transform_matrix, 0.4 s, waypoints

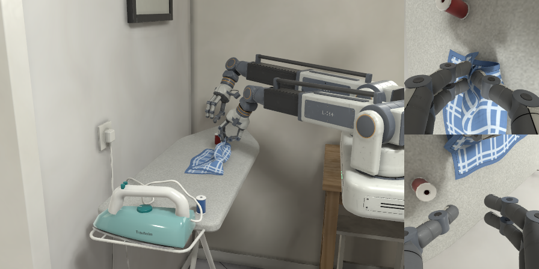R 667 -399 1008, 26 53 -81, 27 77 58, 30, tips 0 -24 145, 12 23 147, -12 23 147. L 591 -316 944, 50 -28 -82, -85 3 -53, 0, tips 0 8 144, 12 -7 146, -12 -8 146. Camera 209 1355 1451, 27 -92 -28, -96 -28 0
right matrix: -0.929 0.266 0.258 0.667 0.366 0.767 0.527 -0.399 -0.057 0.584 -0.810 1.008; gripper: 0.030; thumb: 0.000 -0.024 0.145; index: 0.012 0.023 0.147; middle: -0.012 0.023 0.147
left matrix: -0.171 -0.850 0.499 0.591 -0.959 0.026 -0.284 -0.316 0.228 -0.527 -0.819 0.944; gripper: 0.000; thumb: 0.000 0.008 0.144; index: 0.012 -0.007 0.146; middle: -0.012 -0.008 0.146

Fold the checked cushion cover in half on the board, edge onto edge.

right matrix: -0.929 0.266 0.258 0.667 0.366 0.767 0.527 -0.399 -0.058 0.584 -0.809 1.008; gripper: 0.029; index: 0.012 0.022 0.147; middle: -0.012 0.022 0.147
left matrix: -0.155 -0.709 0.688 0.582 -0.976 0.002 -0.218 -0.317 0.153 -0.705 -0.692 0.939; thumb: 0.000 -0.004 0.139; index: 0.012 0.002 0.142; middle: -0.012 0.002 0.142
